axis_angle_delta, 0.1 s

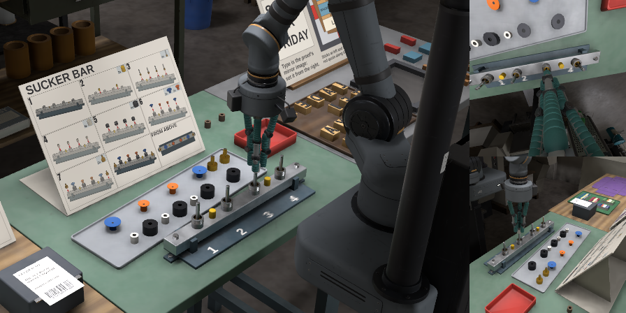R 439 -70 126, 0 0 -100, 55 -84 0, 15. Camera -469 1064 1046, 55 -64 -53, -74 -67 5

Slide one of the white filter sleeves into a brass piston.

position: 0.1 0.1 -1.5; rotation: 0.23 -0.71 -0.67 0.1; gripper: 1.0
